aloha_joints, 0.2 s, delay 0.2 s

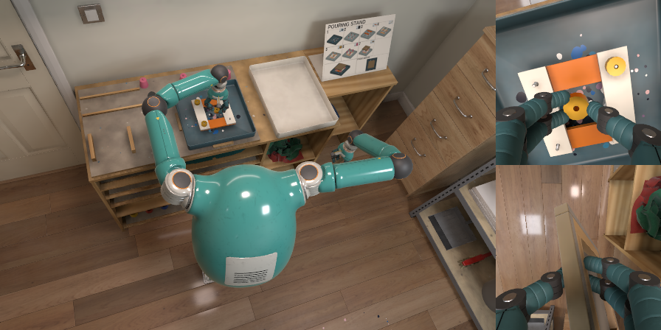R joints 106 118 -123 114 93 -51 -3, 302 -528 -14, 0 0 -100, 96 27 0, 8, tips 0 -13 144, 12 13 145, -12 11 146. L joints 109 42 -73 83 -86 92 149, 539 57 127, -1 1 -100, 9 100 1, 17, tips 0 17 145, 12 -17 146, -12 -17 146. Torso joints 423. Base. Camera -428 199 1476, 44 -17 -88, -12 -98 13
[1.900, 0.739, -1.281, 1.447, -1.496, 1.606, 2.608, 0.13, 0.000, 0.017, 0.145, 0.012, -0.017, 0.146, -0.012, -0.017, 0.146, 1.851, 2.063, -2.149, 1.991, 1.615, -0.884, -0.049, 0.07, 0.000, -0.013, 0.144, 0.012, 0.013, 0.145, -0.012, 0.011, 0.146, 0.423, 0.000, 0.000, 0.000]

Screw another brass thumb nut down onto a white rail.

[1.907, 0.513, -1.318, 1.164, -1.544, 1.555, 2.724, 0.02, 0.000, 0.001, 0.138, 0.012, -0.004, 0.142, -0.012, -0.006, 0.142, 1.851, 2.066, -2.147, 1.995, 1.611, -0.884, -0.046, 0.00, 0.000, 0.006, 0.135, 0.012, -0.005, 0.137, -0.012, -0.001, 0.140, 0.423, 0.000, 0.000, 0.000]
